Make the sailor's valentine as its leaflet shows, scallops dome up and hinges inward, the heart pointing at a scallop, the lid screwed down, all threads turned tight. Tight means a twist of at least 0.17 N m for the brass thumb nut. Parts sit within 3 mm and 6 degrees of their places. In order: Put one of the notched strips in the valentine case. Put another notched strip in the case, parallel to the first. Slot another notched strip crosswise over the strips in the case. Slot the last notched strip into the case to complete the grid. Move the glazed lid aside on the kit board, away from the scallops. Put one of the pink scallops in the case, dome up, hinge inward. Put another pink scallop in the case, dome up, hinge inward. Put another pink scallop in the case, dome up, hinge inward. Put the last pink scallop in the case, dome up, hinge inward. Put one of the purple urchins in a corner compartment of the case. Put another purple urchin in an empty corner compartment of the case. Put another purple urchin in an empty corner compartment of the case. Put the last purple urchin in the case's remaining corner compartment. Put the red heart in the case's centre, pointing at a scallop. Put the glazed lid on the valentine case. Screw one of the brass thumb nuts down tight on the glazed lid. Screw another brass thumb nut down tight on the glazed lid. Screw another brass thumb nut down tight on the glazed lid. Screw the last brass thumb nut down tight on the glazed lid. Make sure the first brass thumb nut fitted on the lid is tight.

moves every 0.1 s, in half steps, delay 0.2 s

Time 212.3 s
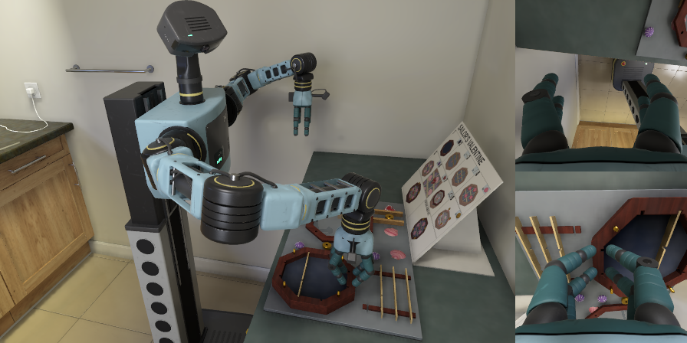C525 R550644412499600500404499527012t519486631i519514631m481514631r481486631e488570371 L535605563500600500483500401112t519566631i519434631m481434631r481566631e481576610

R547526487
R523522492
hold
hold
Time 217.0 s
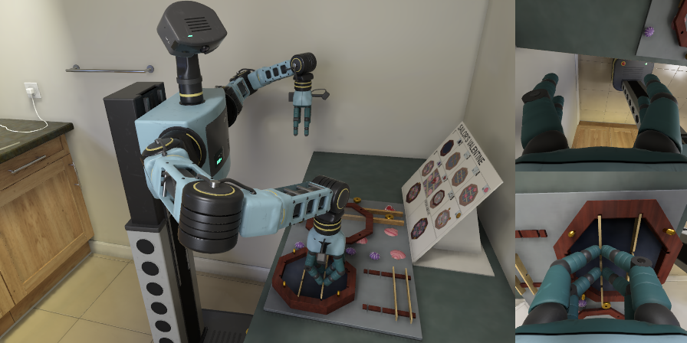C525 R534646416500600500404500527000t519493630i519506631m481507631r481493631e479570366 L535605563500600500483500401112t519566631i519434631m481434631r481566631e481576610

R498510500
R498512500
R498512500
R498512500
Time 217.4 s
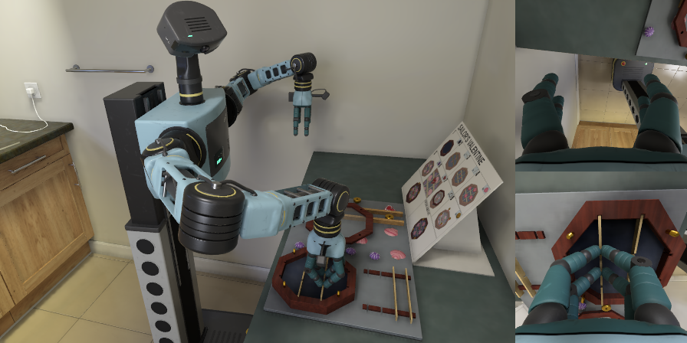C525 R534648415500600500404500528000t519493630i519506631m481507630r481493631e480570366 L535605563500600500483500401112t519566631i519434631m481434631r481566631e481576610

R498512500
R498512500
hold
hold
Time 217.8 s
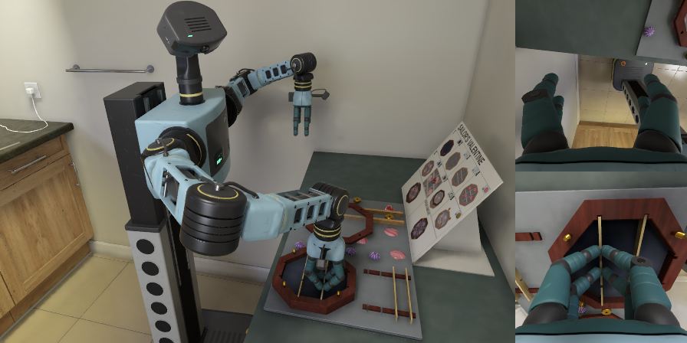C525 R534650416500600500404500528000t519493630i519506631m481507630r481493631e480571366 L535605563500600500483500401112t519566631i519434631m481434631r481566631e481576610

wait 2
Rt500505498i500491496m500491496r500510496
Rt500499500i500499500m500501500r500501500
Rt500498500i500502500m500502500r500498500
Rt500496500i500504500m500504500r500496500
hold
